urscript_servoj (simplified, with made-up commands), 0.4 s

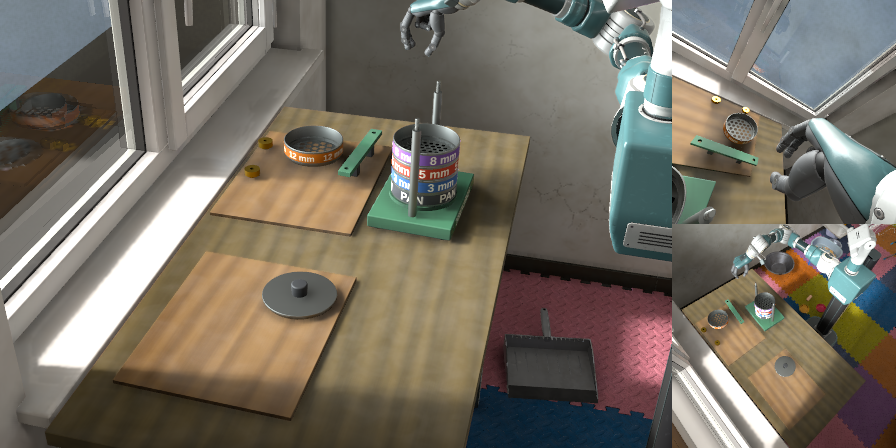R joints 97 83 -73 105 68 -77 38, 529 -433 295, 15 -6 -99, 94 -30 16, 29, tips 15 25 124, 24 68 125, 6 68 125, -10 41 66, -21 39 60. Torso joints 651. Base. Camera 183 1437 1052, 23 -81 -54, -96 -27 0
servoj([1.6929, 1.4541, -1.2742, 1.8385, 1.1815, -1.3391, 0.6663])
rq_move(178)
set_thumb([0.015, 0.025, 0.124])
set_index([0.024, 0.068, 0.125])
set_middle([0.006, 0.068, 0.125])
set_ring([-0.010, 0.041, 0.066])
set_little([-0.021, 0.039, 0.060])
set_torso([0.651])
set_base([0.000, 0.000, 0.0000])

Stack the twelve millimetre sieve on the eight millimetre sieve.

servoj([1.6936, 1.4531, -1.2738, 1.8402, 1.1802, -1.3406, 0.6677])
rq_move(179)
set_little([-0.021, 0.039, 0.059])
set_base([0.005, -0.016, 0.0083])
